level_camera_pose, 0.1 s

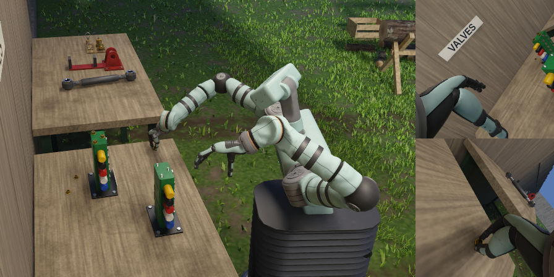R -193 1145 1854, 0 100 0, -64 0 77, 1, tips 13 29 104, 14 50 105, 5 37 56. L 48 758 1123, -33 94 -2, 94 33 4, 81, tips 13 11 103, 20 -88 105, 5 -90 105. Base. Camera 1157, 2 51 86, 100 -4 0
R452786713500600500436500577001t500500500i500500500m500500500 L512689531467594498594533504081t500500500i500500500m500500500 B500500500

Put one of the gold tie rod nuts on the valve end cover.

R452784713500600500436500577000t501511496i501490497m500500498 Li500498499
